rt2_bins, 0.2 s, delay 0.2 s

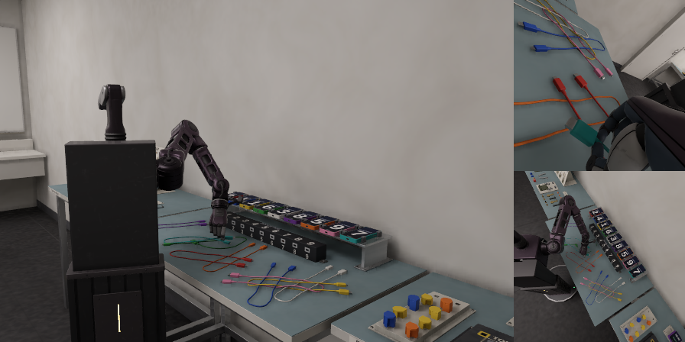R 131 -354 51, 1 -2 -100, -97 25 -2, 0, tips 15 32 90, 16 45 91, 6 38 52, -9 35 48, -18 35 43. Base. Camera -1368 -94 569, 95 -25 -17, -25 -97 1

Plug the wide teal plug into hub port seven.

0 110 97 126 126 130 167 254 128 128 128 128 128 128 128 128 128 128 128 128 128 128 128 128 128 128
